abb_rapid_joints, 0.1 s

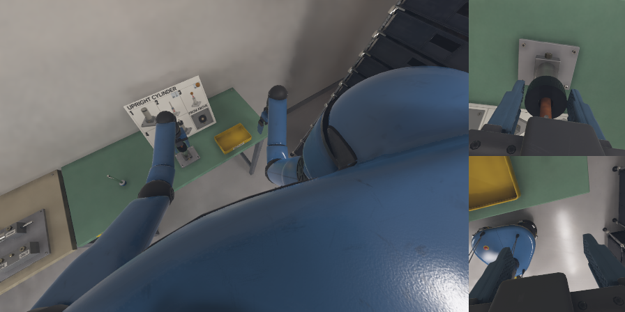R joints 33 15 97 0 -112 -33, 448 -455 1028, 0 0 -100, 0 -100 0, 94. L joints -24 36 55 0 -92 -157, 595 -9 987, 0 0 -100, 0 100 0, 59. Torso joints 845. Base. Camera 84 -32 1750, 38 -22 -90, -51 -86 0
T_ROB_R: MoveAbsJ [33.1,15.1,96.7,0.0,-111.8,-33.1], vmax, fine, tool0;
T_ROB_R: g_MoveTo 94.0;
T_ROB_L: MoveAbsJ [-23.6,36.3,55.3,-0.1,-91.8,-156.6], vmax, fine, tool0;
T_ROB_L: g_MoveTo 58.9;
Set_torso [845.0];
Set_base [0.0,0.0,0.0];

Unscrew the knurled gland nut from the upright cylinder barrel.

T_ROB_L: MoveAbsJ [-23.5,36.3,55.3,0.1,-91.9,-167.0], vmax, fine, tool0;
T_ROB_L: g_MoveTo 18.9;
Set_base [-0.2,0.2,0.0];
